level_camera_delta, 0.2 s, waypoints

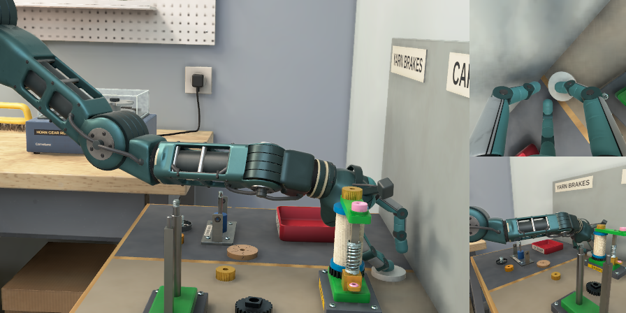R 250 339 920, 62 78 2, -78 62 -12, 30, tips 0 -23 152, 20 11 152, -20 12 153. Camera 365, 1 20 98, 100 -3 0

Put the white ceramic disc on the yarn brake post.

R492502504499496504501i501501500m500500499
